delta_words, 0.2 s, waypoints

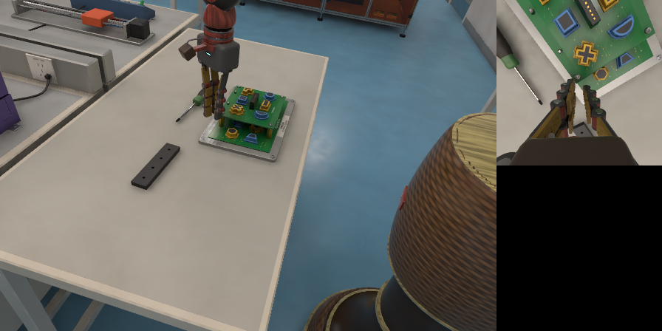R -32 459 736, 1 100 0, 69 0 -73, 13. Camera 531, 7 65 76, 99 -11 0

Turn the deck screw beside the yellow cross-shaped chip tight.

R right 19 down 1 away 13 tipaway 0
